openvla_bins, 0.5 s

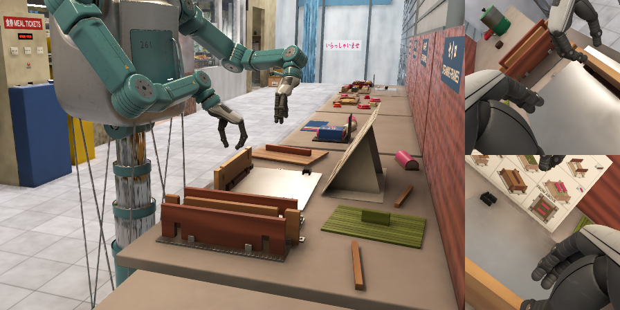R 0 -36 1455, 3 94 33, 95 8 -31, 25, tips 15 27 124, 21 67 125, 4 67 125. L 169 -130 1530, -1 97 24, 33 -22 92, 96, tips 15 10 124, 21 -102 125, 4 -104 126. Base. Camera 456, 0 -97 -25

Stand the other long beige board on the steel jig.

128 128 128 128 128 128 68 128 128 128 128 128 128 128 128 128 128 128 128 128 128 128 255 128 128 128 128 128 128 128 128 128 134 117 125
